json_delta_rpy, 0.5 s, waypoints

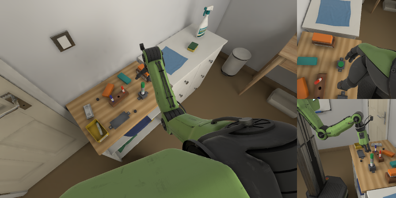R 575 -155 227, 19 58 -80, 12 -82 -56, 72, tips 15 4 124, 24 91 125, 7 90 125, -10 40 66. Camera 112 -23 814, 47 -17 -87, -34 -94 0

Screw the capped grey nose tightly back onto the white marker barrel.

{"arm": {"position": {"x": -28.4, "y": 1.8, "z": 34.2}, "rotation": {"roll": -4.6, "pitch": -14.8, "yaw": 8.6}, "thumb": {"thumb_x": 0.1, "thumb_y": 0.2, "thumb_z": 0.1}, "index": {"index_x": -0.1, "index_y": -0.1, "index_z": 0.0}, "middle": {"middle_x": 0.0, "middle_y": -0.1, "middle_z": 0.1}, "ring": {"ring_x": 0.0, "ring_y": 0.4, "ring_z": -0.6}}}
